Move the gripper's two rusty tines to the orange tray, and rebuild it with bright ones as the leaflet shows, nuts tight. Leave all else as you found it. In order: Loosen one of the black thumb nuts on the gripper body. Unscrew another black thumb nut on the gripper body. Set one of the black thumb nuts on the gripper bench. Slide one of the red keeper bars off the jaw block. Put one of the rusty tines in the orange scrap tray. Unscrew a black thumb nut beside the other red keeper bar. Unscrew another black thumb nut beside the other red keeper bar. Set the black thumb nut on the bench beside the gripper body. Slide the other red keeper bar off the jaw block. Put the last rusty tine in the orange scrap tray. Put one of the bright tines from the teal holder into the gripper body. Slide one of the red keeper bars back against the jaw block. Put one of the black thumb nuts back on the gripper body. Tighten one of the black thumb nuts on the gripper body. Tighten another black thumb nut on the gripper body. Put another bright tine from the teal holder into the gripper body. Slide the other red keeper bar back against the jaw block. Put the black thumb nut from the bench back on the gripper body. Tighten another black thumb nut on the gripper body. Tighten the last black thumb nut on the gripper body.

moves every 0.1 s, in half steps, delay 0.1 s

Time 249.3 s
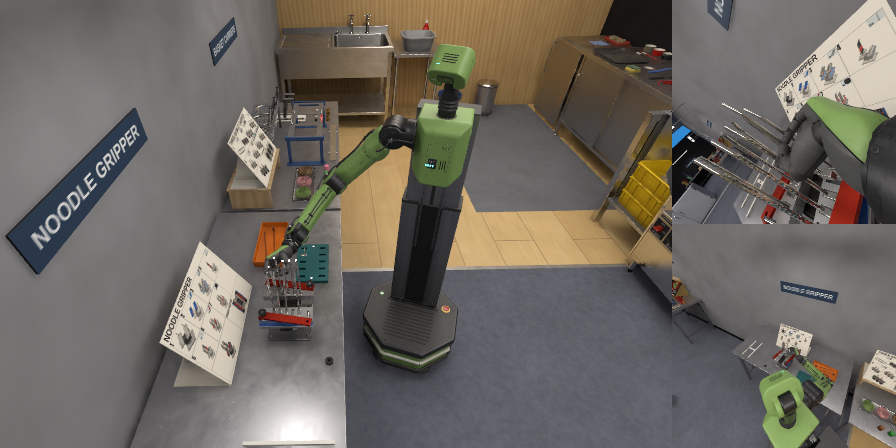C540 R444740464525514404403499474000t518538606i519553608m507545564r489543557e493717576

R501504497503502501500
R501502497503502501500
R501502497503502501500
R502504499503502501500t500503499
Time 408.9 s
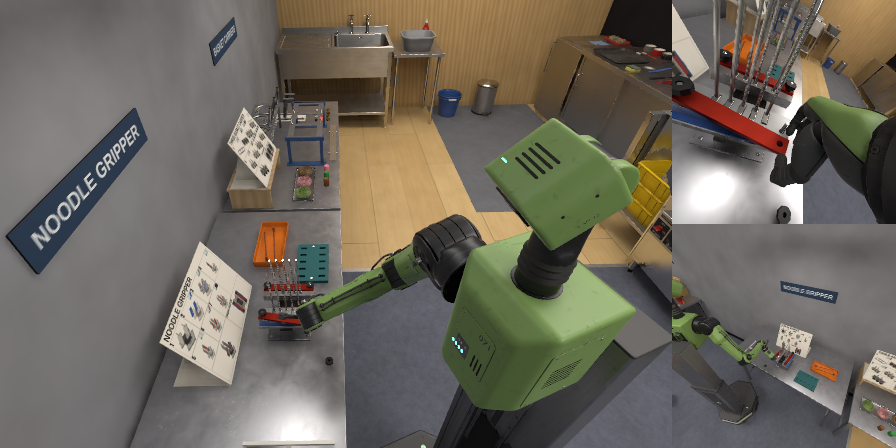C540 R471764435489599502517500598020t517522607i517572608m507543574r490541566e540690425

hold
R500504500
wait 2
Rt500505499i500495500
hold
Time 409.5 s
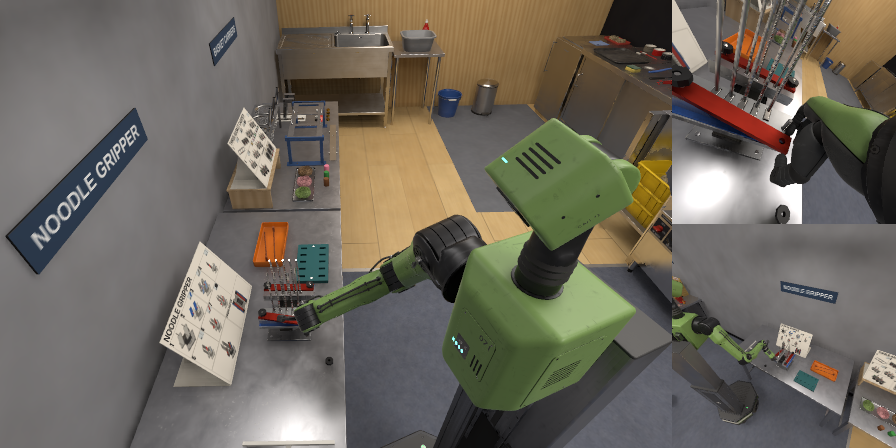C540 R471766435491600502518500598020t517522607i517571607m507543574r490541566e539691424

Rt500505500
Ri500495500
Rt500499500i500498500
Rt500503498i501495498m500501498r500500498
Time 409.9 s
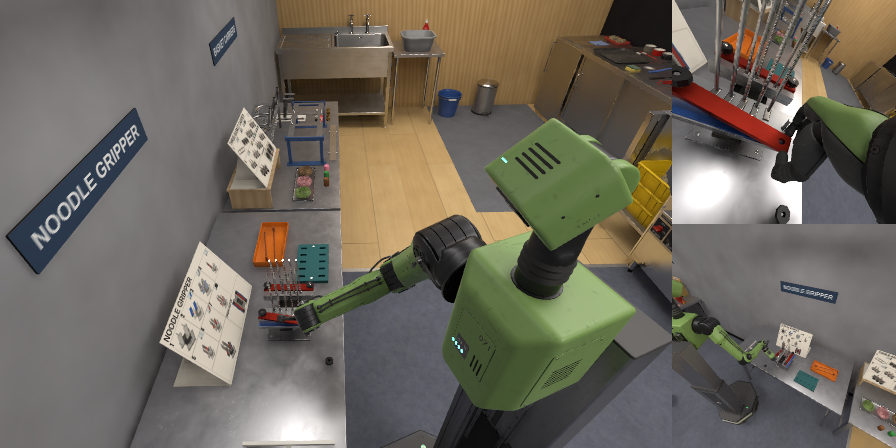C540 R471766435491600502518500598014t517526607i517566608m507543574r490541566e539691424

Rt501508496i502491496m500500497r500500497
Rt501510496m500500497
R500496500499500503500t501512496i502488495m500500497r500500497
R500488500500498504500m500500497r500500497
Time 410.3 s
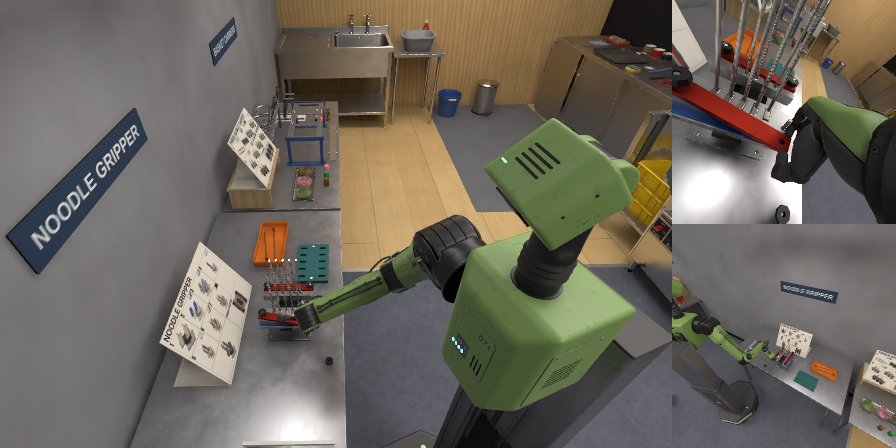C540 R471766435490600502518500598013t518527606i518566607m507543570r490541563e539691424

R500482500501498506500m500500497
R500480500502500508500m500500497r500500497
R500478500501502509500
R499478498501500509500m500500497r500501497
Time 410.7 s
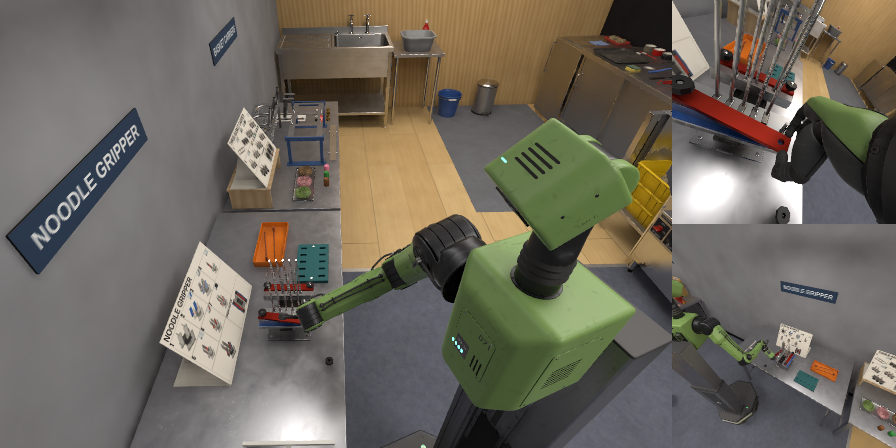C540 R471762435485599503517500598012t517527607i518565608m507543567r490541559e541689427

R497478499501500509500
R498478501501498509500
R500484507502496508500m500501498r500501499
R500492512501492506500
